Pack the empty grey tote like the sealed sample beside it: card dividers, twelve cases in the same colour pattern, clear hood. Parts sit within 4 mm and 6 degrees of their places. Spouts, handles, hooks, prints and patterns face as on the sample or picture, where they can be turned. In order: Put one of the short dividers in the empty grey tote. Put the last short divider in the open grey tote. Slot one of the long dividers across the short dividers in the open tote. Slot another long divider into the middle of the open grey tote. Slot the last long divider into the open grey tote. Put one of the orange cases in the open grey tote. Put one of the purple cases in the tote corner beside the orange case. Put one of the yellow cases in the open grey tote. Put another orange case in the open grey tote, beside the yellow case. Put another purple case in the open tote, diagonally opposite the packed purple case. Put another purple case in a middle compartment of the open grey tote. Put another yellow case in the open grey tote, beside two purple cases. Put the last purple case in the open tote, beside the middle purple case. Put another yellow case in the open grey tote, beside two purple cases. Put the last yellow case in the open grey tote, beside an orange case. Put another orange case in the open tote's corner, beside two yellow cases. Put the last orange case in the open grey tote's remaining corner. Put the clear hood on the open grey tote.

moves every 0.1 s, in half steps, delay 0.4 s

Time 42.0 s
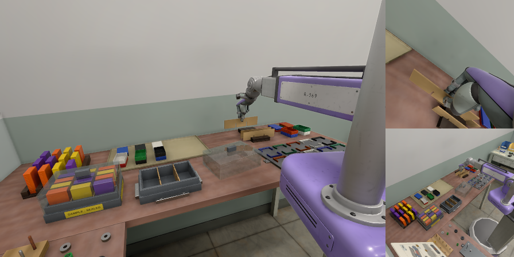C519 R561573492500600500478500598000t515539622i524554621m506555623r492530569l483531562e576523439

R408490414500496500500
R408490414500496502500
R410492414
R409494412498498502500
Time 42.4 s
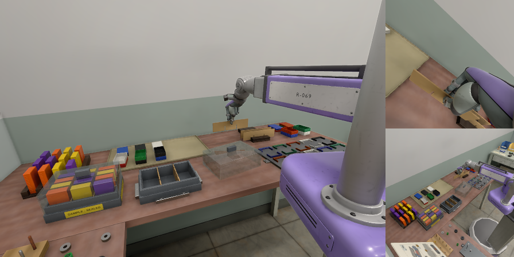C519 R543571475500600500477500597000t515539622i524554621m506555623r491530570l482531562e562521424

R408496414
R408500414498496500500
R410502416
R408506414500496502500
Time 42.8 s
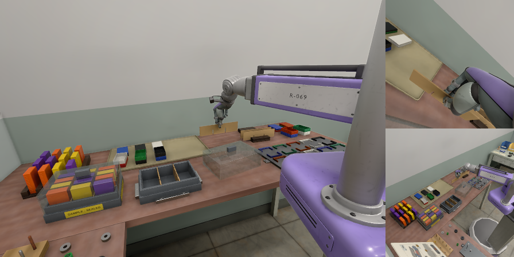C519 R525570459500600501475499597000t515539622i524554621m506555623r491530570l482531562e549520410

R410508414t501503499r500500499
R410512414
R410514416498498502500
R408516416
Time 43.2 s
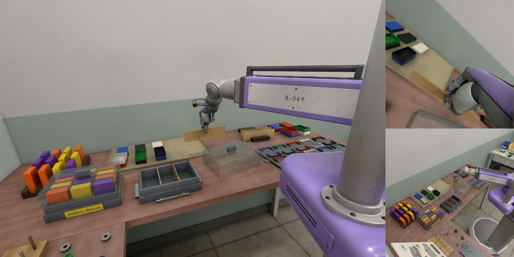C519 R507570442501600500474500596000t515539622i524554621m506555623r491530570l482531562e535521397

R410516416498496500500
R413518419
R422522428
R438530442
